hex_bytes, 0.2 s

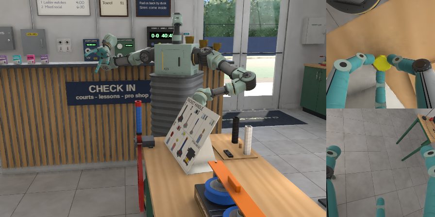R -429 157 1796, -26 59 -76, -92 8 38, 142, tips 0 -82 147, 71 41 147, -71 41 147. L 216 568 1567, 0 100 0, 97 0 24, 26, tips 0 22 146, 18 -10 146, -18 -11 146. Base. Camera 598, 0 25 97, 100 1 0

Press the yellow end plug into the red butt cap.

8008008008008008000008008008008008008008008008008058015B8800800800EAA800800800800800800800800800800800800
